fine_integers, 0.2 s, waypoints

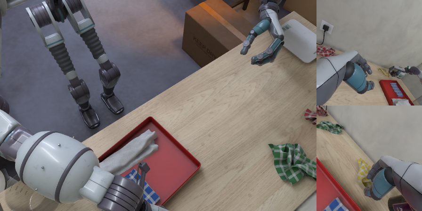R 1008 -157 927, 0 1 -100, 90 43 0, 30, tips 21 33 153, 30 83 154, 6 83 154. L 750 374 1078, 7 -91 -41, -100 -8 0, 24, tips 21 -36 153, 30 -80 154, 6 -80 154. Base. Camera 1067 -233 1790, -41 29 -87, 58 81 0
100815,-15742,92691,-16757,-26485,-98,2974,2148,3315,15287,2981,8318,15443,587,8338,15425,74980,37368,107781,15807,-14651,10232,2408,2109,-3570,15310,2982,-8027,15447,597,-8009,15434,0,0,0

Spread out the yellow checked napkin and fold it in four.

100815,-15743,91740,-16754,-26487,-96,3015,2162,3254,15290,2978,8324,15441,590,8344,15422,74977,37357,107752,15800,-14657,10220,2425,2117,-3554,15311,2980,-8034,15445,599,-8016,15430,1,-2,-1
